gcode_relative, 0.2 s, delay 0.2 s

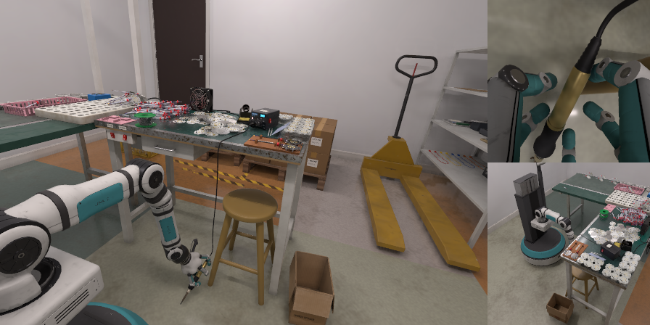R 641 -107 87, 46 -28 -84, -70 -69 -15, 60, tips 0 -35 146, 43 -14 147, 15 21 147, -31 43 147, -31 -10 147. Base. Camera -130 -543 1047, 87 29 -39, 34 -94 6

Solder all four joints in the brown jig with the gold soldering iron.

G91 G1 X-4.8 Y1.8 Z0.2 A0.0 B0.0 C-1.9 S59.9
M100 (middle) 0.0 -0.2 -1.0
